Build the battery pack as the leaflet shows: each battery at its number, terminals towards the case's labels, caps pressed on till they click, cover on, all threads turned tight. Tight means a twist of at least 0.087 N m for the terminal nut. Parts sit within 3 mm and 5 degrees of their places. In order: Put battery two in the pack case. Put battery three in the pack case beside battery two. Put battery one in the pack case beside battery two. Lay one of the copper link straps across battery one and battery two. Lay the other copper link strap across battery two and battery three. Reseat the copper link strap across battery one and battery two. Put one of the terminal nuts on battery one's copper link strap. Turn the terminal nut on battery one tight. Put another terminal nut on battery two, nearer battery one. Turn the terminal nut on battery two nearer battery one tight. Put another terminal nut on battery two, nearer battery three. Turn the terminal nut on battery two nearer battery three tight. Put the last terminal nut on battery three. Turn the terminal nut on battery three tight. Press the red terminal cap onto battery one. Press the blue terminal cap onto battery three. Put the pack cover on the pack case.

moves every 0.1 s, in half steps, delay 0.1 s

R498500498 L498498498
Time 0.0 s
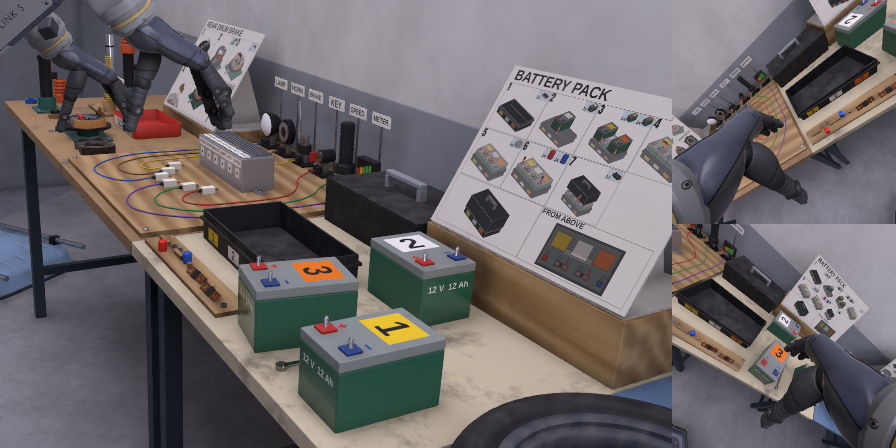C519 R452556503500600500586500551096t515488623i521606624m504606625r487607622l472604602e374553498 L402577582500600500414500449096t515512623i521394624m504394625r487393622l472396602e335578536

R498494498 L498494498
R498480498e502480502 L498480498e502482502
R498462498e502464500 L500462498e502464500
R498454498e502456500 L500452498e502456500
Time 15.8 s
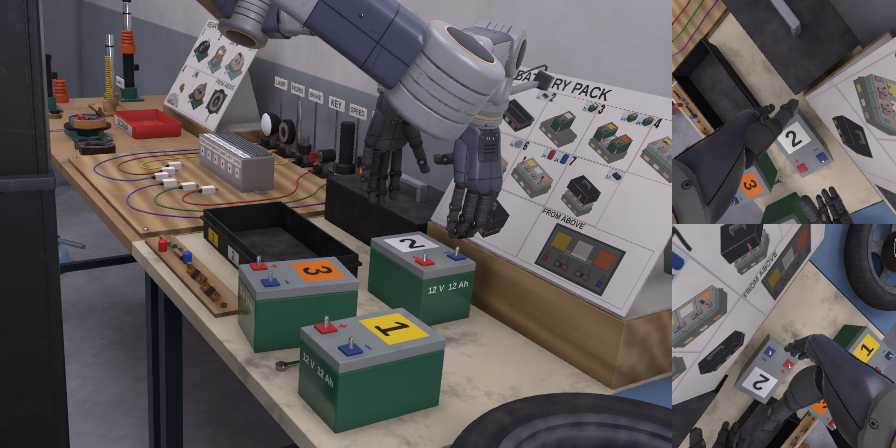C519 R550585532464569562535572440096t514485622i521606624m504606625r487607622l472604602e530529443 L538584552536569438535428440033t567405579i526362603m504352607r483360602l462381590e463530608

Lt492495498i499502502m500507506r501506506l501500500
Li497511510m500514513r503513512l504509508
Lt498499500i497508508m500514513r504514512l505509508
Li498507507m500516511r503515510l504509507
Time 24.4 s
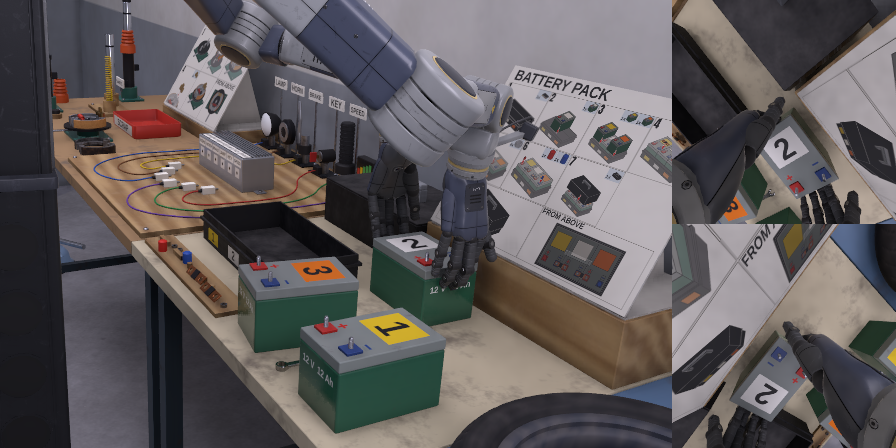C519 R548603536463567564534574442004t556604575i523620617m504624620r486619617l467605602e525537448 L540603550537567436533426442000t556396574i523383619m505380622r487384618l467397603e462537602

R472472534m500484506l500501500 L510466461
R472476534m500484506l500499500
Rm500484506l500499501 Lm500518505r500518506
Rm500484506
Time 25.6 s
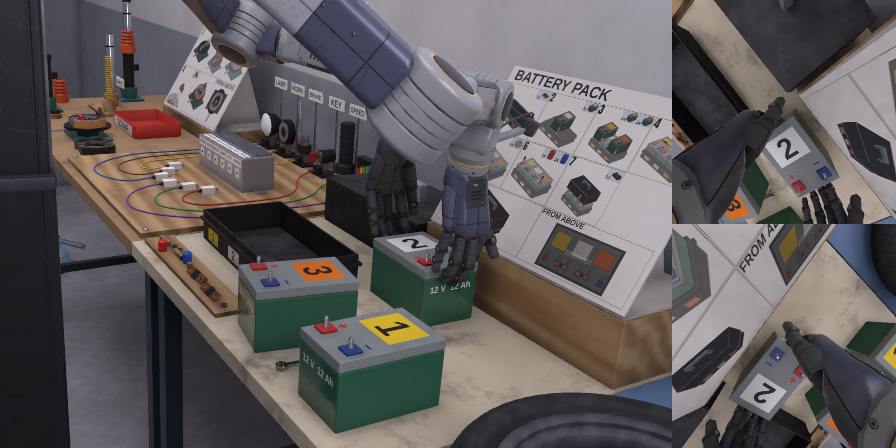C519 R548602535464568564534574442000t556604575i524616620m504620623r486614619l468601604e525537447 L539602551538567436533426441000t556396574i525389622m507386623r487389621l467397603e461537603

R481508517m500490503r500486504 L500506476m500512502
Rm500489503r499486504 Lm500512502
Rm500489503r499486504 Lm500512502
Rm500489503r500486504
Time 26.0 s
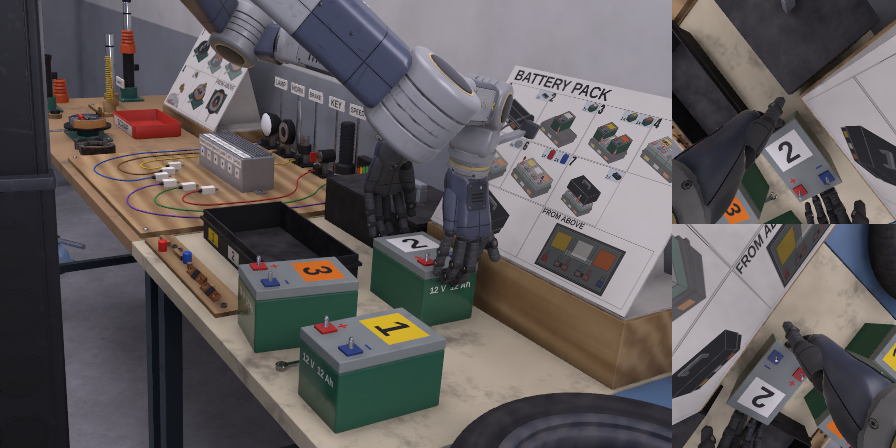C519 R549603534464569563535572440000t556604575i524612622m504615624r486610621l468601604e525537447 L539603552537568437533427440000t556396574i525393624m507392624r487394622l467397603e461538603

Rm500488503r500486503 L503502472
R481506517m500488503 L504506474488502496500
R484510514511502508500m500487503 L504510476488502498500
R486514512i500489504 L506512479488502498500
R486514512509502508500i501490503m500488503 L506512479490502498500
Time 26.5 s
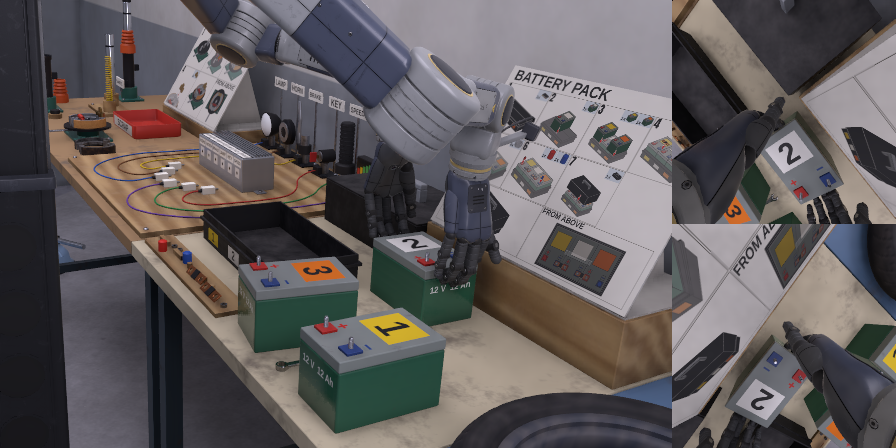C519 R549604534465569563535572440000t556604575i524609623m504611626r486606621l468601604e525537447 L539604552536569437533427440000t556396574i524395624m507394625r487396623l468398604e461538602

R485512516 L506510479
R483510517509500508500m500491502
hold
Ri500495502
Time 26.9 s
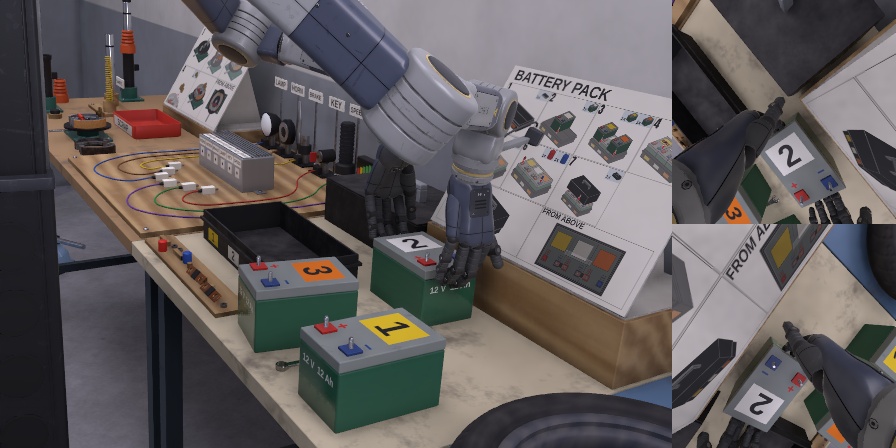C519 R550605533465569563534572440000t556604575i525604625m504606627r486601622l467601604e525537447 L539605552534570437534428439000t556396574i524396625m507397625r486398623l468398604e462537602

R480506521 L506506477
R479508527 L511508471489500492500
R476510535513500506500 L514512466487500492500e502508490
R471510542517500509500 L517510458484500489500
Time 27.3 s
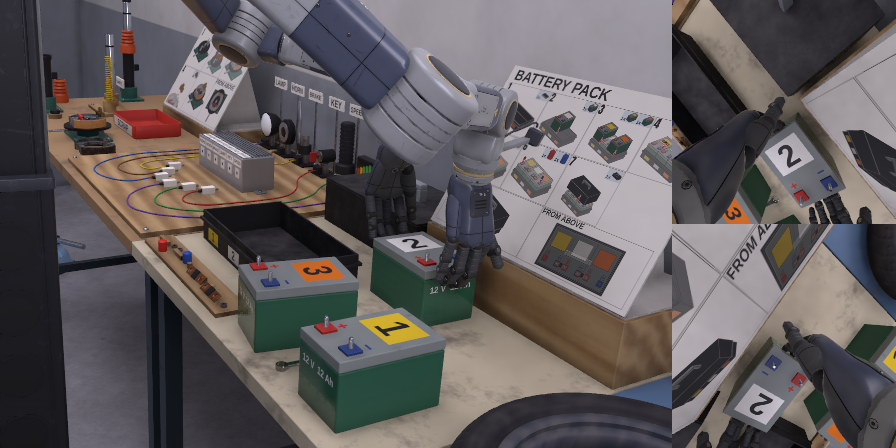C519 R550605533465570563534572439000t556604575i525604625m504606627r486601622l468601604e525537448 L539605552534570437534428439000t556396574i523396625m507396624r486398623l468398604e462537602

R468510547519500509500 L520508453482502489500
R463512553e492514513 L523508447482502489500
R460512556518498511500 L524510441
R458514560524498512500 L525510437478502486500
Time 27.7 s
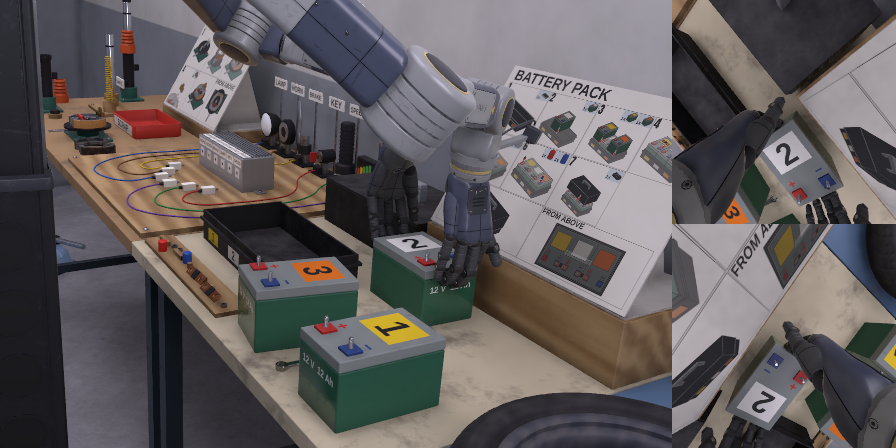C519 R549604534466570562534571438000t556604575i524609623m504611625r485606621l468601604e526536449 L540605551534570437534428439000t556396574i523391623m506391623r485392622l468398604e464537601

R457514562528498513500 L525512437472502483500
R504502501500500500500 L502502502500500500500
L501504504
hold
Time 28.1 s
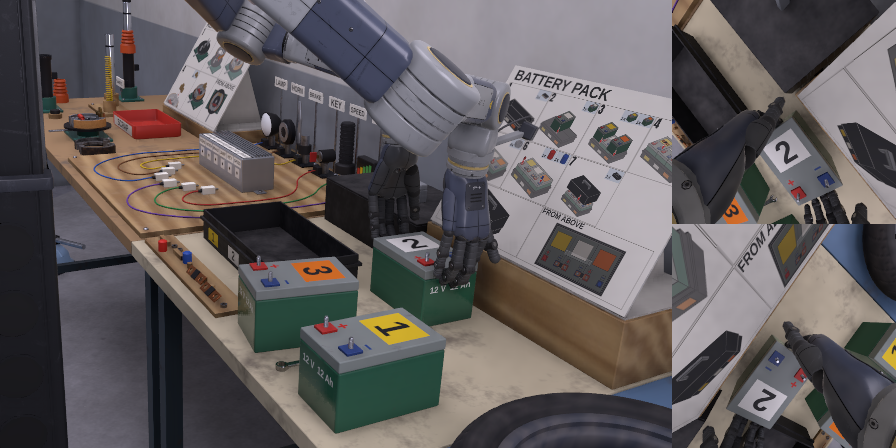C519 R550604534466574559536568435000t556603575i525608624m504610626r485605621l467603603e528535451 L540604551532574440536432436000t556396574i523393624m507392624r486394622l468395602e467535600

Rm501496501r500497501 Lm500505501r500504501
Lm501504501
R486500510510500504500
R487500506512500504500m500495501r500496501 L498496488489500492500m500505501
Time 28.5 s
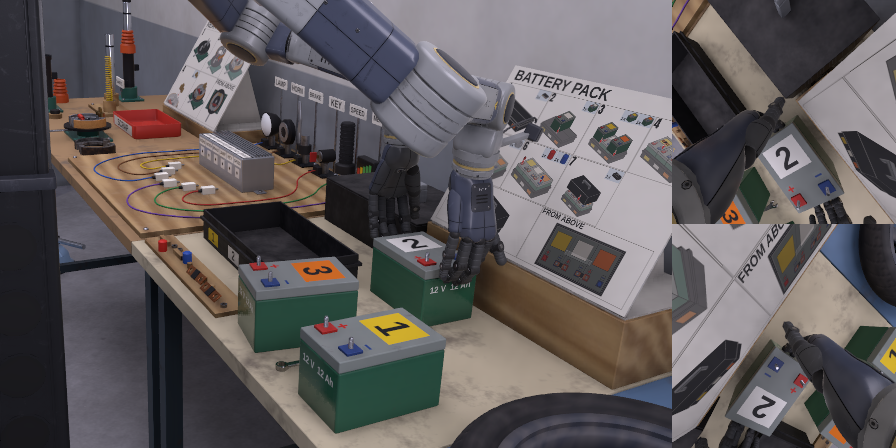C519 R551604534467573560535568436000t556603575i525603625m504605627r485601623l467602604e527535450 L540605553532573440536432436000t556396574i523397625m507397625r486398624l467396602e465536601

R485500504515500505500 L493496491487500490500
R483504503513500506500 L494498489487500490500
R481506505511500506500 L494500487489500492500
Rm499496501
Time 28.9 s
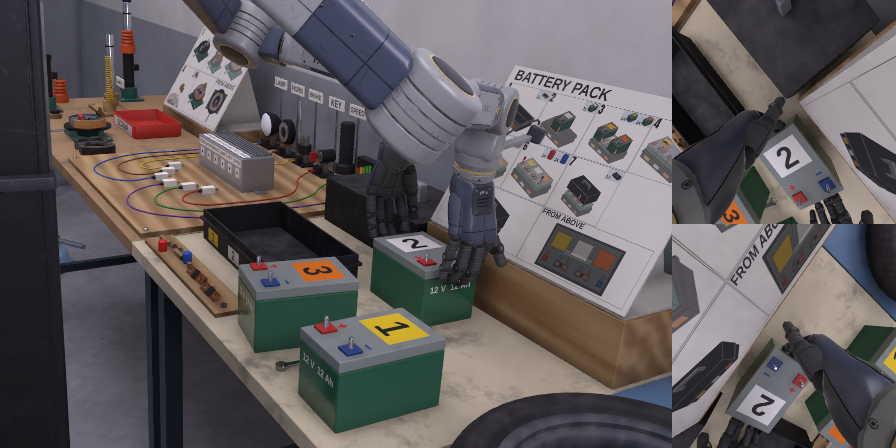C519 R551604533466569564534572440000t556604575i526603625m505604627r486600623l468602604e525537446 L539605553536569437533427439000t556396574i524397625m508397625r486398624l467395602e460538603

hold
hold
Li502503501m501504502r499503502
Li502499500m501499502r499499501
Li502495498m501495501r499496500
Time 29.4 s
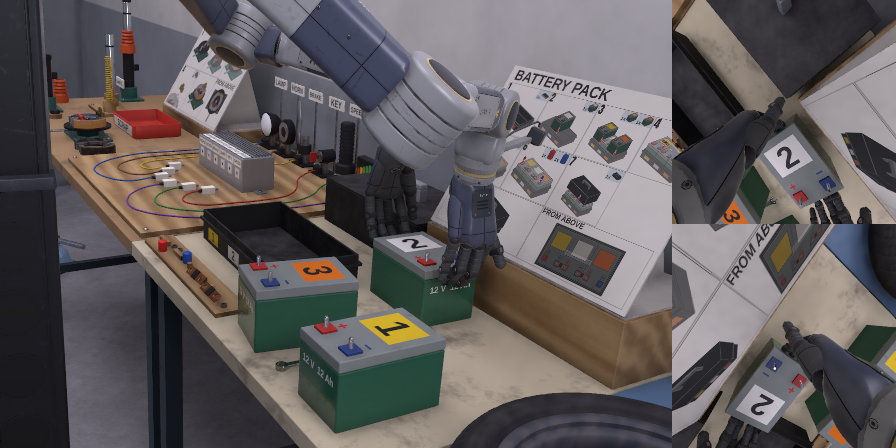C519 R551604533466568564534573441000t556604575i526603625m505605627r486600623l468602604e525538446 L539605553536568436532427440000t556396574i525397625m508397626r486398624l467395602e460538603

Ri498496501r500497501 Li501493497m500491499r498491498
Li499492497m499489497r498489496
Li498493497m498492497r499489495
L497502495i496495498m497498498r501498498
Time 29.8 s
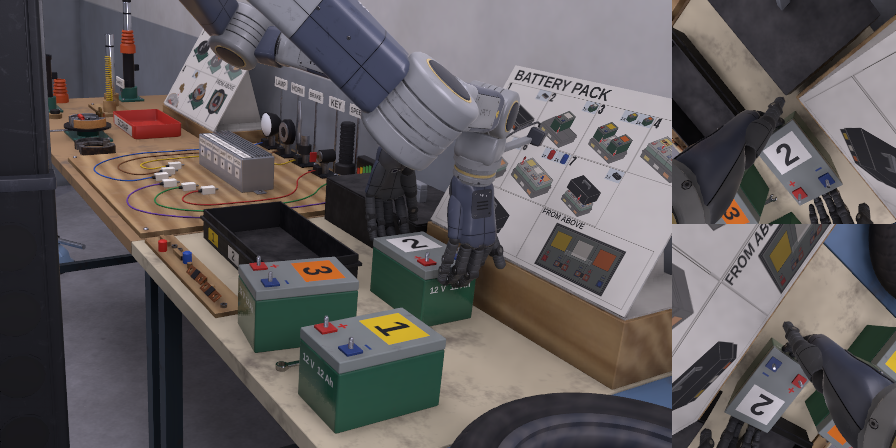C519 R551605532465568565534573441000t556604575i526603625m505604627r486600623l468602604e524538446 L539605552536567436532426441000t556396574i526389622m509385624r484387622l467395602e460538602

Li496501500m499505500r502504501
Li496509503m501507502r501507503
Li499508503m502511503r501505502
Li503507503m502514504r500507503
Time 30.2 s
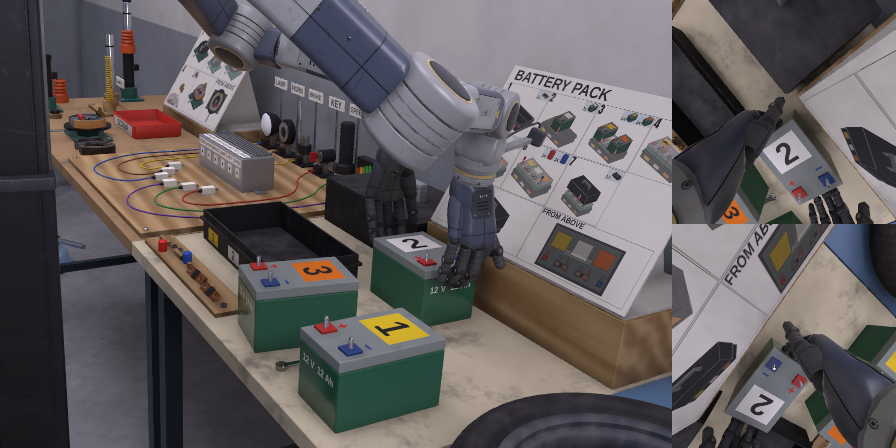C519 R551605532465568565534573441000t556604575i525603625m505604627r486600623l468602604e524538446 L539605551537567435532426441000t556396574i521389622m507386624r485389622l467395602e460539602

Li505507503m502515503r501508503
Ri502498501m500493502r499499502 Li507508503m502516503r501509503
Ri503503499m500496502r499502501 Li506508503m501516502r500508502
Ri503507497m500499502r499505500 Li504508503m500514501r500506501
